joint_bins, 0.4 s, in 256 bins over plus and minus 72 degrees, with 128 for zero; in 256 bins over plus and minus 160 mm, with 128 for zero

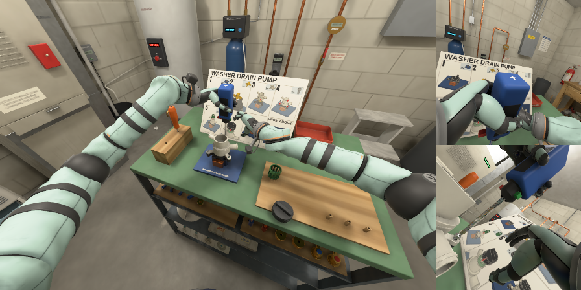R joints 81 38 -70 80 12 -28 82, 696 22 108, 55 37 -75, 60 45 66, 60, tips 12 3 105, 20 75 106, 6 75 105. L joints 70 45 -30 85 107 -61 65, 628 52 236, -17 -85 -49, -98 20 -1, 29, tips 13 -17 104, 21 -55 104, 5 -61 105. Torso joints 194. Base. Head 10 32. Camera 183 16 478, 72 14 -68, 17 -99 -3

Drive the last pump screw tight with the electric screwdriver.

128 128 128 128 128 128 128 189 128 128 128 128 128 128 128 128 128 127 128 128 128 128 129 127 44 128 128 128 128 128 128 128 128 128 128 128 128 128 128 128
